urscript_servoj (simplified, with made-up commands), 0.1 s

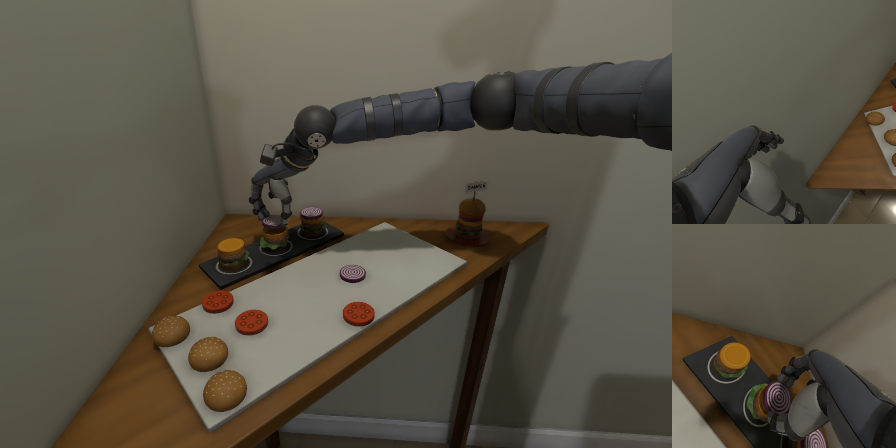R joints 77 45 -85 72 -124 54 -133, 702 -323 85, 1 0 -100, 99 -17 1, 42, tips 15 17 124, 23 74 126, 6 74 125, -10 41 62, -21 40 56. L joints 82 45 -52 101 61 -98 44, 587 229 325, 0 0 -100, -100 0 0, 96, tips 15 12 123, 21 -106 124, 4 -106 125, -13 -107 122, -28 -104 102. Torso joints 753. Camera 292 272 443, 36 -80 -47, -91 -40 -1
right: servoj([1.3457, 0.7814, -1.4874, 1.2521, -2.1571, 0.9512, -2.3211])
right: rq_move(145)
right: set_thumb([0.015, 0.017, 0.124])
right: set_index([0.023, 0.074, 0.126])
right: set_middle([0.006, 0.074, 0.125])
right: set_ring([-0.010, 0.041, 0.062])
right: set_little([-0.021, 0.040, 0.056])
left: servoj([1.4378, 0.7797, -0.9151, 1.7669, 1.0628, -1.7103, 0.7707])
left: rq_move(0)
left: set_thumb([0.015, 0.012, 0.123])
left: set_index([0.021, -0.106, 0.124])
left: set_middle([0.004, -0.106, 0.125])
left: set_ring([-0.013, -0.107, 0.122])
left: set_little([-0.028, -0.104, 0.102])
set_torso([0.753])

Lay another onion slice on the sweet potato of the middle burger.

right: servoj([1.3348, 0.7707, -1.4904, 1.2328, -2.1683, 0.9323, -2.3184])
right: rq_move(184)
right: set_thumb([0.015, 0.020, 0.124])
right: set_index([0.023, 0.071, 0.125])
left: servoj([1.4381, 0.7804, -0.9144, 1.7679, 1.0638, -1.7108, 0.7711])
